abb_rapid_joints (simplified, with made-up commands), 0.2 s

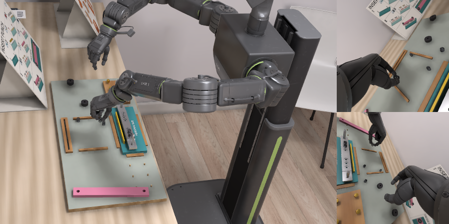R joints 90 61 -90 108 85 -54 9, 534 -201 173, 0 0 -100, 77 64 0, 18, tips 13 18 104, 13 61 105, 5 37 62, -8 34 56, -18 33 50. L joints 107 25 -122 99 64 -42 68, 567 34 119, 0 0 -100, -92 39 0, 2, tips 13 -29 104, 13 -50 105, 6 -37 60, -9 -34 53, -18 -33 48. Torso joints 688. Base. Camera 827 1305 1208, -29 -73 -62, -96 26 14
T_ROB_R: MoveAbsJ [90.2,61.1,-89.7,107.9,84.7,-53.6,9.1], v10, fine, tool0;
T_ROB_R: g_MoveTo 17.7;
T_ROB_R: Set_thumb [12.5,18.3,104.0];
T_ROB_R: Set_index [12.6,60.5,104.9];
T_ROB_R: Set_middle [5.2,36.7,62.3];
T_ROB_R: Set_ring [-8.5,33.9,55.7];
T_ROB_R: Set_little [-18.3,32.7,50.2];
T_ROB_L: MoveAbsJ [107.3,24.7,-122.1,99.4,64.1,-42.4,68.5], v10, fine, tool0;
T_ROB_L: g_MoveTo 2.0;
T_ROB_L: Set_thumb [12.5,-28.7,104.2];
T_ROB_L: Set_index [13.1,-49.6,105.3];
T_ROB_L: Set_middle [5.6,-36.9,59.5];
T_ROB_L: Set_ring [-8.8,-33.7,52.7];
T_ROB_L: Set_little [-18.3,-32.8,47.6];
Set_torso [688.5];
Set_base [0.0,0.0,0.0];

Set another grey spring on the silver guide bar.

T_ROB_R: MoveAbsJ [90.2,61.1,-89.7,107.9,84.7,-53.7,9.1], v10, fine, tool0;
T_ROB_R: Set_thumb [12.4,18.1,104.0];
T_ROB_R: Set_index [12.5,60.6,104.9];
T_ROB_R: Set_middle [5.2,36.7,62.4];
T_ROB_R: Set_ring [-8.5,34.0,55.8];
T_ROB_R: Set_little [-18.2,32.7,50.3];
T_ROB_L: MoveAbsJ [108.0,24.9,-120.4,115.8,53.6,-59.3,95.0], v400, fine, tool0;
T_ROB_L: g_MoveTo 0.4;
T_ROB_L: Set_thumb [12.5,-31.1,103.6];
T_ROB_L: Set_index [13.2,-47.9,105.0];
T_ROB_L: Set_middle [5.5,-36.8,59.7];
T_ROB_L: Set_ring [-8.4,-34.0,53.3];
T_ROB_L: Set_little [-18.1,-32.8,47.5];
